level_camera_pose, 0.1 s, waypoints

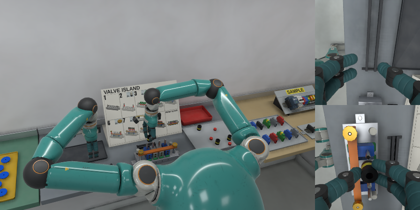R 20 839 944, 0 100 4, -36 -4 93, 14, tips 0 -16 145, 12 14 146, -12 16 146. L -225 828 820, 0 100 0, -35 0 94, 28, tips 0 23 145, 12 -22 147, -12 -23 147. Base. Camera 982, 4 57 82, 100 -7 0
R505710486500600504464496593014t500500500i500500500m500500500 L444707455500600500465500594028t500500500i500500500m500500500 B500500500

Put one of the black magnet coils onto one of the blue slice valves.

R502711485498600503464496593000t500512495i500490496m500492497 L444707455500600500466500594028t500499500i500501499
